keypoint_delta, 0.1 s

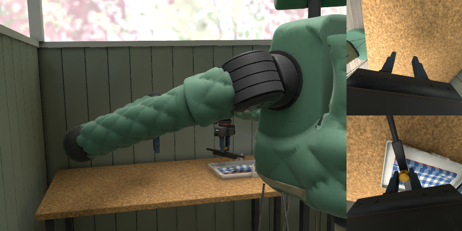R 253 400 1701, 0 100 1, 76 0 65, 27. L -83 338 1479, 0 100 0, -18 0 98, 44. Base. Camera 510, 0 13 99, 100 3 0

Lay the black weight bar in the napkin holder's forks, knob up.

R533500493519499521482500480 L500500500 B500500500
